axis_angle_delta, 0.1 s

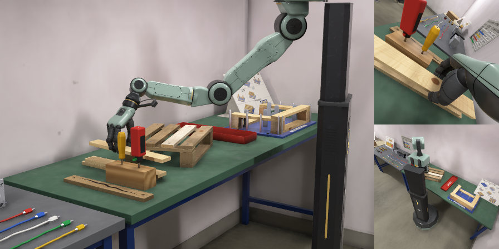R 680 396 951, 1 1 -100, 29 96 1, 48, tips 20 23 149, 30 90 150, 8 90 150, -13 49 71. Base. Camera -290 2297 1496, 33 -92 -21, -94 -34 0

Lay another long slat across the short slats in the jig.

position: -0.9 -2.7 3.4; rotation: -0.07 0.18 -0.98 2.3; gripper: 3.3; thumb: 0.2 2.8 -0.7; index: -0.1 -1.5 -0.3; middle: 0.0 -1.4 -0.4; ring: 0.0 0.1 -0.3
base: 0.0 0.0 0.0
